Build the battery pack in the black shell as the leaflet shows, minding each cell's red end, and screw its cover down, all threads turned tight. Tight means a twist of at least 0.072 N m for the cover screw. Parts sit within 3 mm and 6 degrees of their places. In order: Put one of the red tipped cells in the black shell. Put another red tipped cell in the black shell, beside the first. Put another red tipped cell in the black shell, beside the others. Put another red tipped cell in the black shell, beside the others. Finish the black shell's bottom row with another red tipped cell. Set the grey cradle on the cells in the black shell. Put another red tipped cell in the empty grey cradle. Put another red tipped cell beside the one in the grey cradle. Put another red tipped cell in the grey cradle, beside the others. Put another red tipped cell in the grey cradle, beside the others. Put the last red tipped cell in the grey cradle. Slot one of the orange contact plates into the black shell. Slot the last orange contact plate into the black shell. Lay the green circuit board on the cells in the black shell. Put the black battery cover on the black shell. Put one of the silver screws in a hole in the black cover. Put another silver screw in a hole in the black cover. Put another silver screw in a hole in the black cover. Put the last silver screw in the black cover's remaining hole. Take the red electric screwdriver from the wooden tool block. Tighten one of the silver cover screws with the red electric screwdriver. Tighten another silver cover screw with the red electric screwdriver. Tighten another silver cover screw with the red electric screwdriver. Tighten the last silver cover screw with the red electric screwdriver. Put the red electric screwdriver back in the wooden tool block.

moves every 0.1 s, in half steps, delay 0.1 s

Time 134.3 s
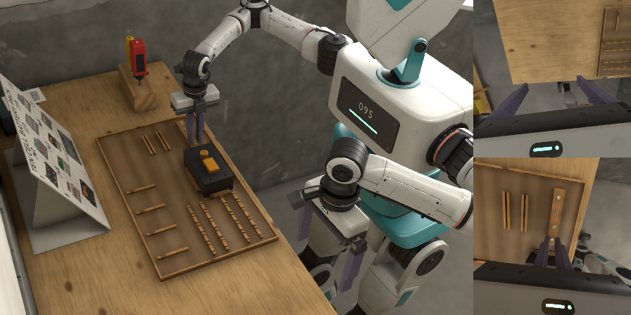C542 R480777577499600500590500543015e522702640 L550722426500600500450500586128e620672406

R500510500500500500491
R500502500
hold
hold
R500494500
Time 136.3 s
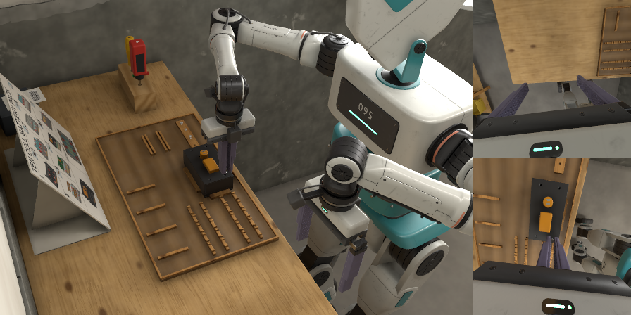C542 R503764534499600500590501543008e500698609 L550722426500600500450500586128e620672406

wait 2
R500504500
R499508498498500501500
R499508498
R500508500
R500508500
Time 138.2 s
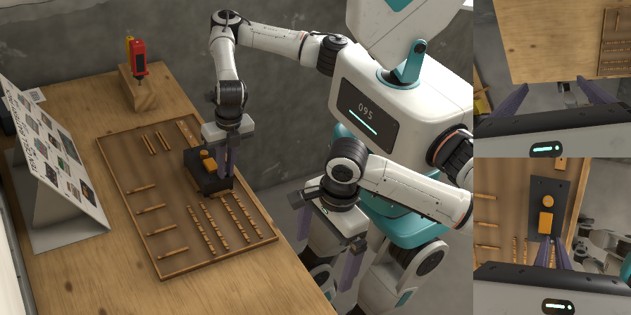C542 R503768534499600499590501543015e501700610 L550722426500600500450500586128e620672406

R499464504
R489458518502500499500
R476472542501500497500
R464492567
R454506588
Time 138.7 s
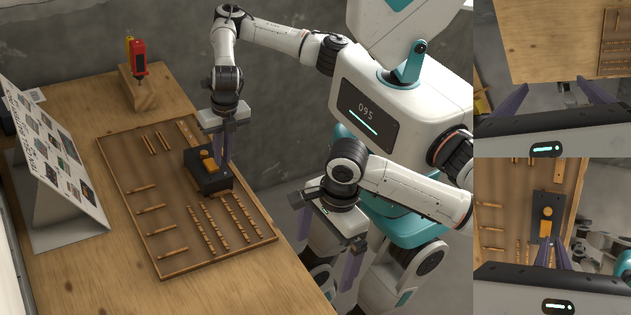C542 R499761541500600500590500543015e503698614 L550722426500600500450500586128e620672406

R449512598
R446512601
R446512599
R446512599
R449518596
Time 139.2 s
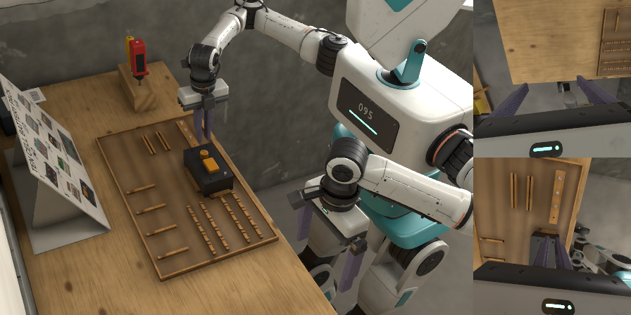C542 R485764568501600499590500543015e516701635 L550722426500600500450500586128e620672406

R455530583
R468542560
R483546531
R494536513
R499518504
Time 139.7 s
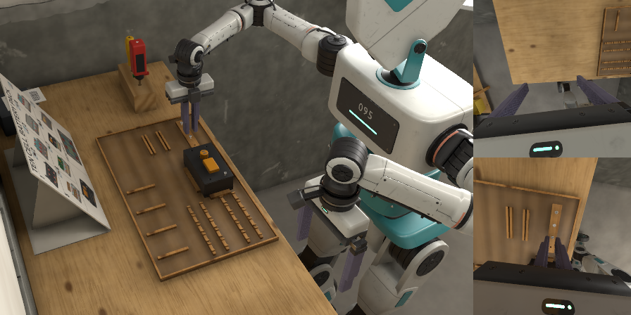C542 R477774585501600500590500543015e525702642 L550722426500600500450500586128e620672406

hold
hold
hold
R499514498
R499528498
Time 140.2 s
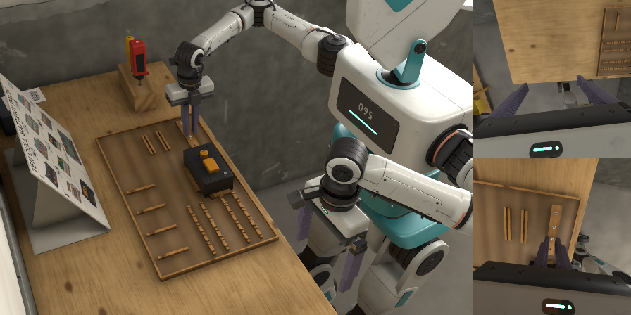C542 R476775585500600500590500543015e525702643 L550722426500600500450500586128e620672406

R500524500
R500510500501500502491
hold
hold
hold
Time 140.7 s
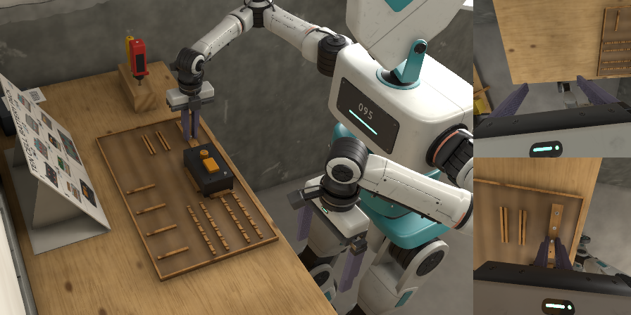C542 R476779585499600500590501543015e525703642 L550722426500600500450500586128e620672406

hold
hold
R500496500
R500472500
R502444495
R510426473e489486491
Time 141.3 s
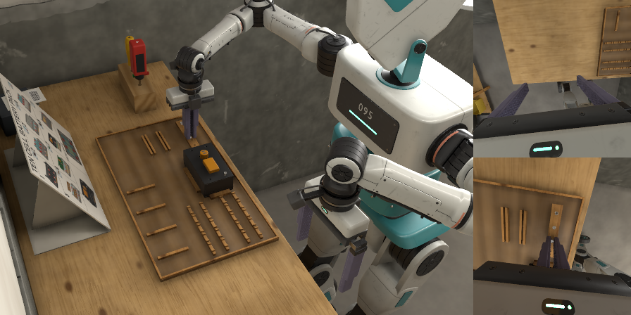C542 R476777585499600500590501543008e525703642 L550722426500600500450500586128e620672406

R518424447e473484478
R524446417e457486460 Le502500499
R530472398
R532486391
R535494388
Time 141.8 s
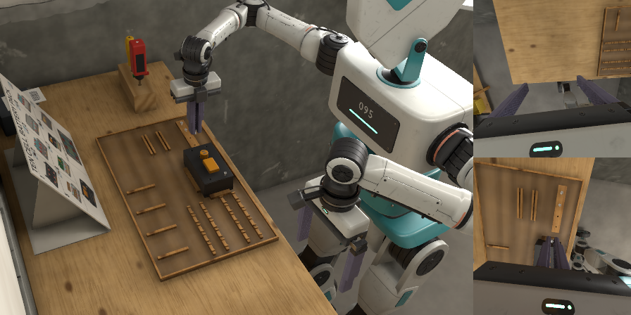C542 R481761571499600500590501543008e516699634 L550722426500600500450500586128e620672406

R535496386
R533494389e450486411
R530498398
R527504414
R517520445
